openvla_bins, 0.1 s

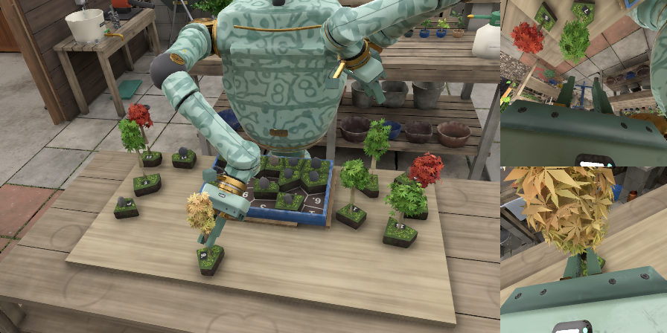R -100 169 914, -41 89 -18, -85 -30 44, 12. L 306 -177 980, 53 53 66, -38 -54 75, 32. Base. Camera 794, -9 -78 -62

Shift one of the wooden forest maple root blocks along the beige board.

128 126 126 128 129 129 22 128 128 128 128 128 128 75 128 128 128
